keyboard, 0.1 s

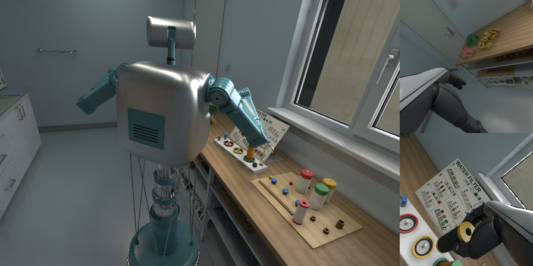R 340 481 1215, 1 100 -1, 74 0 67, 34, tips 15 22 125, 24 71 125, 6 71 125. L -449 460 1407, 0 100 0, -38 0 -92, 96, tips 15 12 123, 21 -106 124, 4 -106 125. Base. Camera 741, 4 43 90, 100 -8 0

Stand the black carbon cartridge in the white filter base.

R> a3 f14 w4 x15
